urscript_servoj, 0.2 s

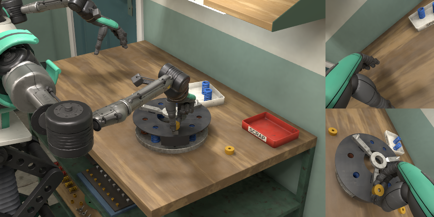R joints 125 96 -118 116 104 -58 -29, 427 -345 94, -2 0 -100, 71 70 -1, 18, tips 14 29 124, 24 62 125, 6 63 125, -10 42 57, -21 40 52. L joints 77 56 -61 126 54 -89 62, 485 154 149, 0 -1 -100, -100 0 0, 96, tips 15 12 123, 21 -106 124, 4 -106 125, -13 -107 122, -28 -104 102. Torso joints 238. Base. Camera -244 -1310 796, 48 73 -48, 84 -55 0
servoj([2.1754, 1.6829, -2.0598, 2.0248, 1.8157, -1.0110, -0.5089]) # right
rq_move(206) # right
set_thumb([0.014, 0.029, 0.124]) # right
set_index([0.024, 0.062, 0.125]) # right
set_middle([0.006, 0.063, 0.125]) # right
set_ring([-0.010, 0.042, 0.057]) # right
set_little([-0.021, 0.040, 0.052]) # right
servoj([1.3415, 0.9720, -1.0654, 2.1914, 0.9354, -1.5553, 1.0821]) # left
rq_move(0) # left
set_thumb([0.015, 0.012, 0.123]) # left
set_index([0.021, -0.106, 0.124]) # left
set_middle([0.004, -0.106, 0.125]) # left
set_ring([-0.013, -0.107, 0.122]) # left
set_little([-0.028, -0.104, 0.102]) # left
set_torso([0.238])
set_base([0.000, 0.000, 0.0000])

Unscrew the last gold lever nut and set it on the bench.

servoj([2.1328, 1.5003, -2.0648, 1.7941, 2.1628, -1.2101, -1.1415]) # right
rq_move(245) # right
set_thumb([0.016, 0.051, 0.117]) # right
set_index([0.022, 0.051, 0.122]) # right
set_middle([0.006, 0.053, 0.121]) # right
servoj([1.3414, 0.9729, -1.0651, 2.1898, 0.9362, -1.5536, 1.0802]) # left
set_base([0.000, 0.000, 0.0002])
